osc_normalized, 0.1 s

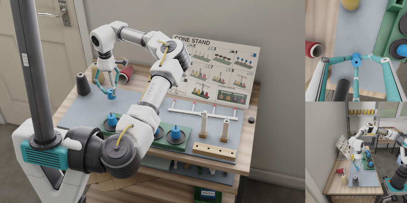R 603 47 75, 1 0 -100, -94 34 -1, 29, tips 0 -20 199, 19 11 199, -18 11 199. Base. Camera -488 -485 1103, 70 22 -68, 26 -96 -4

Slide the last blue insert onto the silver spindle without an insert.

[-0.096, -0.092, 0.059, 0.000, 0.000, 0.000, 0.84, 0.000, 0.000, 0.000, 0.000, 0.000, 0.000, 0.000, 0.000, 0.000, 0.000, 0.000, 0.000]
